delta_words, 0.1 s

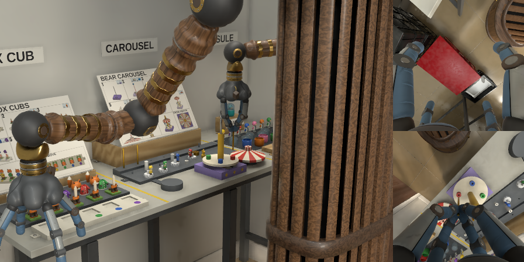R 142 505 1993, 0 100 0, -70 0 71, 0, tips 0 -10 179, 9 -1 179, 0 10 179, -10 0 179. L -372 587 1178, 0 100 0, 76 0 65, 195, tips 0 110 179, 110 0 179, 0 -110 179, -110 0 179. Base. Camera 1487, 0 25 97, 100 0 0

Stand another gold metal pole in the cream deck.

R left 1 down 16 near 1 tipaway 0 close 1t500512493i483501489m499482488r519499488 L right 0 B500500500
